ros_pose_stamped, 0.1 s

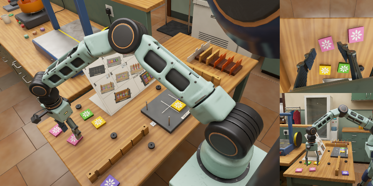R 573 256 64, -1 -1 -100, 97 26 -1, 74. Base. Camera -51 342 774, 56 -44 -70, -69 -72 -10
pose: {position: {x: 0.5733, y: 0.2560, z: 0.0641}, orientation: {x: -0.609, y: -0.793, z: 0.004, w: 0.001}}
gripper: {position: 0.0740}
base: {forward: 0.0000, left: 0.0000, turn_left: 0.000}

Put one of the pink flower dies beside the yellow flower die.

pose: {position: {x: 0.5733, y: 0.2560, z: 0.0551}, orientation: {x: -0.609, y: -0.793, z: 0.003, w: 0.001}}
base: {forward: -0.0001, left: 0.0000, turn_left: 0.000}
